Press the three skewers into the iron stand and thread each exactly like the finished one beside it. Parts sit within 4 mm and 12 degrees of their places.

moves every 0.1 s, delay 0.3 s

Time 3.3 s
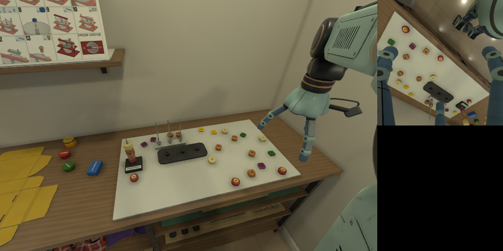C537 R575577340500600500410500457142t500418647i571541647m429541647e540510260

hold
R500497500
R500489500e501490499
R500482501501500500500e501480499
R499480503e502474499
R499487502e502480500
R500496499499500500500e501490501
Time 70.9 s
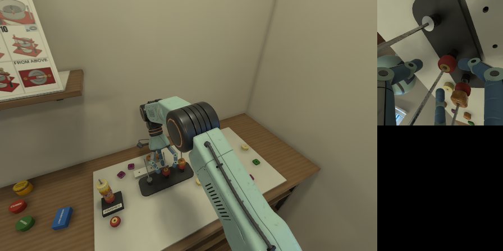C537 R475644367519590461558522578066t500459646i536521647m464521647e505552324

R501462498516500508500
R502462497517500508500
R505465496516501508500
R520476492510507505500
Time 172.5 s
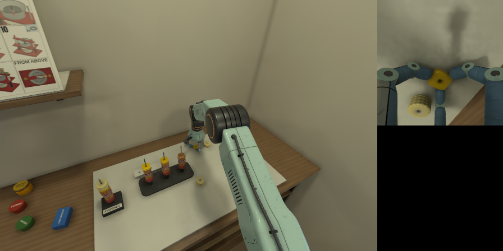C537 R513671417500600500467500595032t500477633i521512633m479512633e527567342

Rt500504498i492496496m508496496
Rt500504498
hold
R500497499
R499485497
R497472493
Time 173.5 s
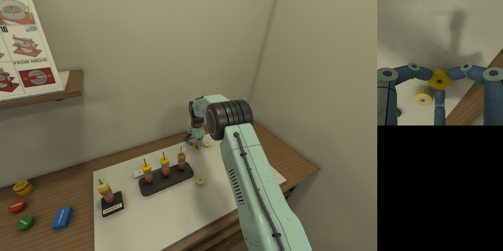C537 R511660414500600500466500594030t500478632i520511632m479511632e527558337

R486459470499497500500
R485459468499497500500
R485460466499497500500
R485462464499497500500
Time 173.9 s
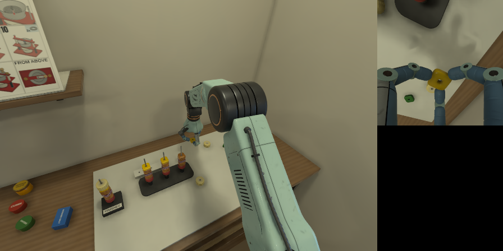C537 R505641402500600501463499593030t500478632i520511632m479511632e526541324

R484465464499498500500
R483467463499498500500
R485473467499497500500
R488480473
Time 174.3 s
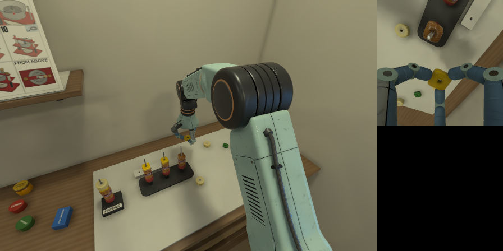C537 R498624386500600501459499591030t500478632i520511632m480511632e526528310

R493490485
R498497495
R500500500
hold
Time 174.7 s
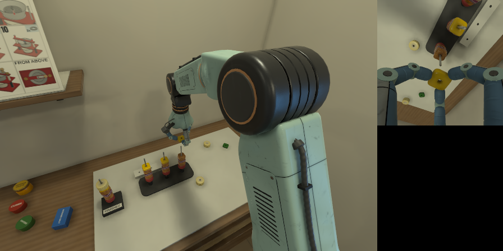C537 R493615375500600500457500590030t500478632i520511632m480511632e526522300

R500502501
R499514501
R499526502
R499526502
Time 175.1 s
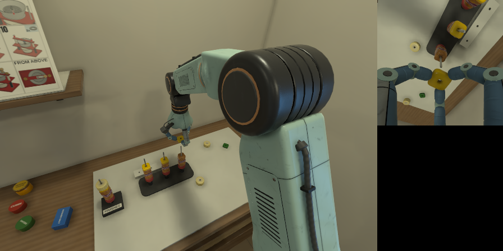C537 R493615375500600500457500590030t500478632i520511632m480511632e526522300

R500522501
R500528500
R500536500
R499530500
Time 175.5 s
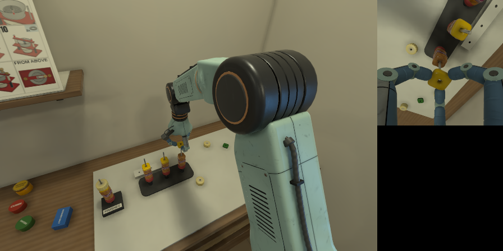C537 R493625375500600500457500590030t500478632i520511632m480511632e525524303

R500518500
R500508500501500500500
hold
R500500500
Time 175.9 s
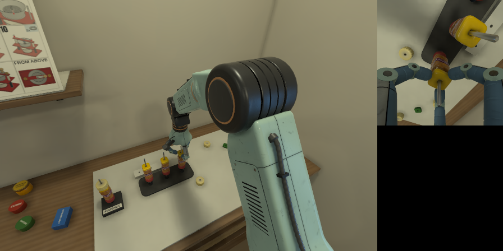C537 R493638375500600500457500590030t500478632i520511632m479511632e523528308

hold
Rt500502499i494497497m506497498
Rt500497504i500500504m500500504
Rt500478515i517510515m483510515
Rt500455517i539523517m462523517
Rt500448510i547528510m454528510
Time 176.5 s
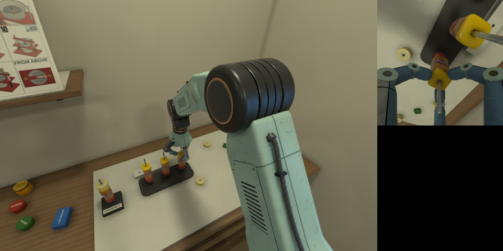C537 R493638375500600500457500590030t500477632i520511632m479511632e523528308

Rt500466502i535521501m465521501
Rt500481497i518511496m482511496
hold
hold
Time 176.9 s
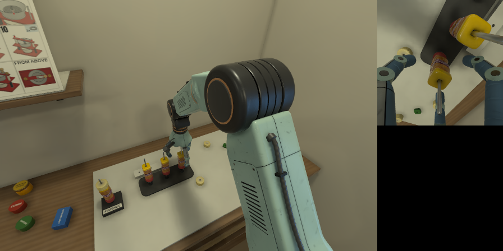C537 R493638375500600500457500590123t500430649i560534650m440535650e523528308

R500486500t500504500i496498500m504497500
R500470500t500514500i490494500m510494500
R500458499t500512500i490494500m510494500
R503454500t500509499i491495499m509495499
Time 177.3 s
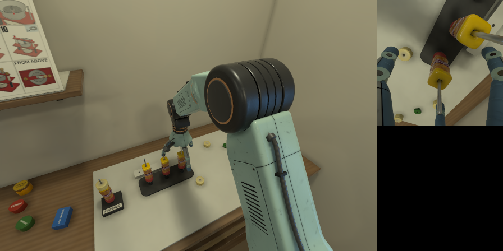C537 R493638375500600500457500590142t500419647i570541647m430541647e523527307

R516462507t500505499i491495499m509495499
R530476514t500504500i490494500m510494500
R540492519t500505500i489494500m511494500
R545504520t500507500i489494500m511493500
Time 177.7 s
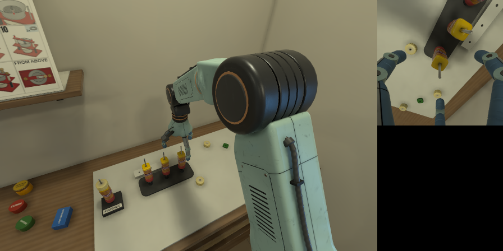C537 R494619376500600501457499590119t500433647i558534647m442534647e527523302

R545512521t500508500i490494500m511494500
R544515520t500508500i490494500m511494500
R545517520t500508500i496497500m505497500
R544517520t500509500i496498500m504497500
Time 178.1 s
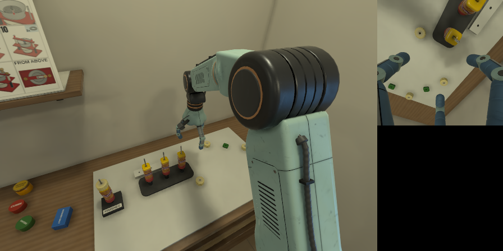C537 R512617384499600500457500590095t500440647i546526646m454526646e533524305

R543518520t500509500i497498500
R543520520t500510500m502499500
R543520520t500502499i494497499m506497499
R542521519t500504500i499499500m501500500
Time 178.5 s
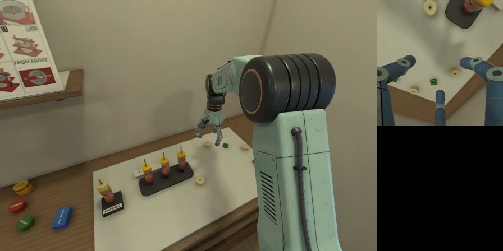C537 R532625393499600500457500590077t500450647i539522647m462522646e539529314

R542522519t500503500i496498500m504498500
R542522519t500503500i501501500m498501500
R542522519i501501500
R542523519m498501500
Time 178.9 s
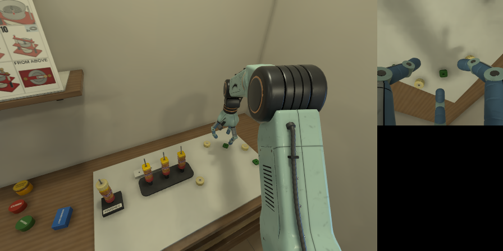C537 R550634401499600499457500590067t500456647i535520646m465520646e547536323

R541523519
R541523518
R535520516
R527516513
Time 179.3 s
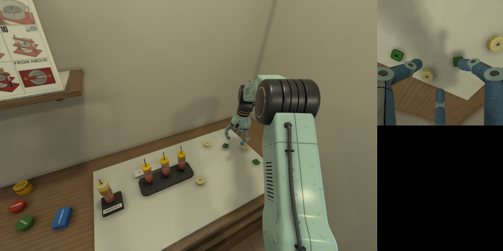C537 R569644409499600499457500590067t500458646i536521646m464521646e556548332

R515509507501499499500
hold
hold
hold
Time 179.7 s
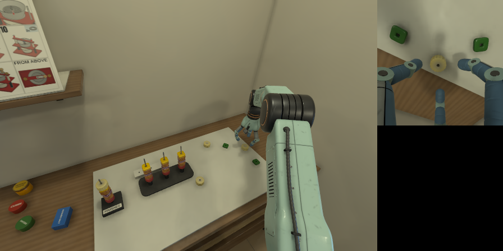C537 R583652415499600499457500590067t500458646i536521646m464521646e562558337

R499516500t500505500i496498500m504498500
R499531500
R499530500t500505500i496498500
R499519500t500505500i496498500m504498500
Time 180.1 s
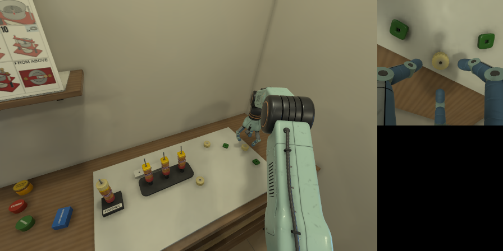C537 R583653416500600500456500590067t500459646i536521646m464521646e562558338

R499511499t500505500i496497500m504498500
R500505499t500505500m504498500
R500502500t500505500i496498500m504498500
Rt500505500i496498500m503498500
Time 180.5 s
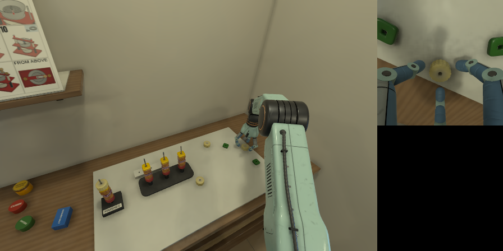C537 R583664415500600500456500590056t500465647i531518646m468518646e563563340

R500500500t500505500i496498500m503498500
Rt500505500i496498500m503498500
Rt500505500i496498500m503498500
Rt500505500i496498500m503498500
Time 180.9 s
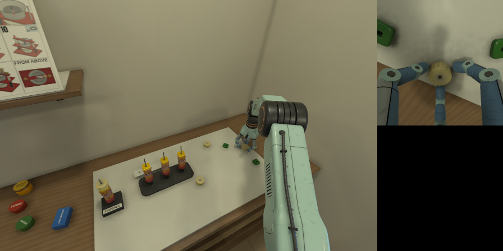C537 R583665415500600500456500590045t500471646i527516646m473516646e563563340

Rt500505500i496498500m503498500
Rt500501500i499499500m501499500
Rt500504498i495497498m505497498
Rt500507497i491494496m510494496
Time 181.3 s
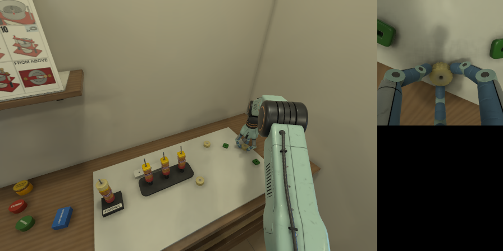C537 R583665415500600500456500590037t500476647i523514647m475515646e563563340

R499498500t500509496i489493495m511493495
R495488498500498500500
R489476495500495500500i490494496m510494496
R478469489500491500500
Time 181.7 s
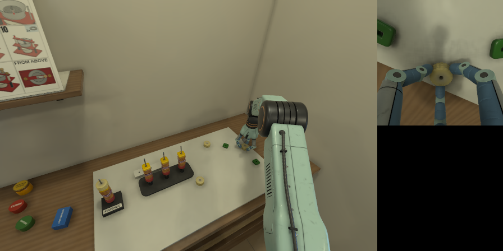C537 R583665415500600500456500590035t500477646i522513646m476514646e563563340

R468470484500488500500
R461470482500487500500
R460472481499487500500
R460473481499486500500
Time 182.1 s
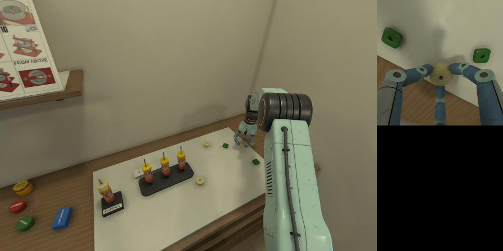C537 R574653411500600501445499583035t500478646i522513646m476514646e557551334

R461475482499486500500
R460475481499487500500
R459475481499487501500
R460476481500486501500
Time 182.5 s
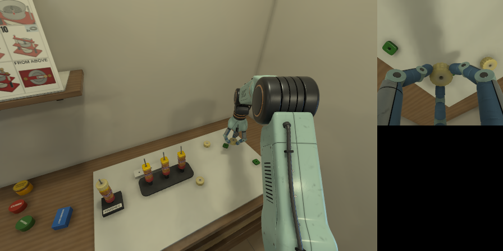C537 R556641403501600500429500570035t500478646i522513646m476514646e548539325

R460476481500486500500
R459475481499487500500
R458475481499487500500
R459477481500487501500
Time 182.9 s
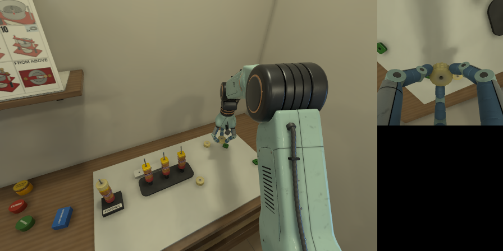C537 R538630395500600501416500554035t500478646i522513646m476514646e540530315

R460477481500486501500
R460476480499486500500
R459476481499487500500
R458476481500487501500
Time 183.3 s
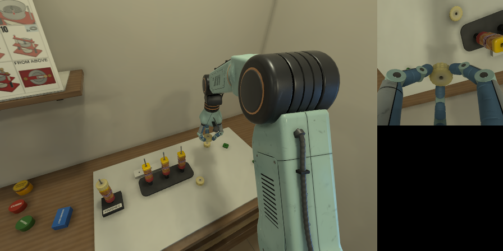C537 R520619386500600501406500535035t500478646i522513646m476514646e534524306

R460477481500487501500
R466481483499488500500
R473485487499491500500
R484491493500495501500
